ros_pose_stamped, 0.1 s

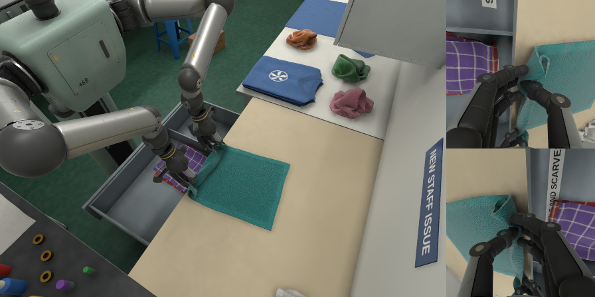R 490 -69 822, 34 3 -94, -94 1 -34, 1, tips 0 -12 145, 23 -4 144, 0 7 148, -23 0 145. L 489 105 822, 29 -2 -96, 96 1 29, 1, tips 0 9 143, 23 2 143, 0 -10 147, -23 1 144. Base. Camera 833 -357 1592, -32 49 -81, 87 49 -4
right_pose: {position: {x: 0.4901, y: -0.0693, z: 0.8216}, orientation: {x: -0.694, y: 0.699, z: -0.112, w: 0.135}}
right_gripper: {position: 0.0010}
right_thumb: {thumb_x: 0.0000, thumb_y: -0.0121, thumb_z: 0.1448}
right_index: {index_x: 0.0230, index_y: -0.0045, index_z: 0.1439}
right_middle: {middle_x: 0.0000, middle_y: 0.0065, middle_z: 0.1484}
right_ring: {ring_x: -0.0230, ring_y: -0.0004, ring_z: 0.1451}
left_pose: {position: {x: 0.4892, y: 0.1048, z: 0.8224}, orientation: {x: 0.697, y: 0.702, z: 0.096, w: 0.108}}
left_gripper: {position: 0.0010}
left_thumb: {thumb_x: 0.0000, thumb_y: 0.0086, thumb_z: 0.1432}
left_index: {index_x: 0.0230, index_y: 0.0020, index_z: 0.1428}
left_middle: {middle_x: 0.0000, middle_y: -0.0101, middle_z: 0.1474}
left_ring: {ring_x: -0.0230, ring_y: 0.0009, ring_z: 0.1436}
base: {forward: 0.0000, left: 0.0000, turn_left: 0.000}

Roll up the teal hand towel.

right_pose: {position: {x: 0.4943, y: -0.0705, z: 0.8245}, orientation: {x: -0.698, y: 0.705, z: -0.078, w: 0.100}}
right_gripper: {position: 0.0000}
right_thumb: {thumb_x: 0.0000, thumb_y: 0.0033, thumb_z: 0.1378}
right_index: {index_x: 0.0230, index_y: -0.0066, index_z: 0.1432}
right_middle: {middle_x: 0.0000, middle_y: -0.0075, middle_z: 0.1424}
right_ring: {ring_x: -0.0230, ring_y: -0.0052, ring_z: 0.1433}
left_pose: {position: {x: 0.4933, y: 0.1047, z: 0.8255}, orientation: {x: 0.701, y: 0.707, z: 0.062, w: 0.074}}
left_gripper: {position: 0.0000}
left_thumb: {thumb_x: 0.0000, thumb_y: -0.0107, thumb_z: 0.1324}
left_index: {index_x: 0.0230, index_y: 0.0055, index_z: 0.1417}
left_middle: {middle_x: 0.0000, middle_y: 0.0072, middle_z: 0.1401}
left_ring: {ring_x: -0.0230, ring_y: 0.0054, ring_z: 0.1411}
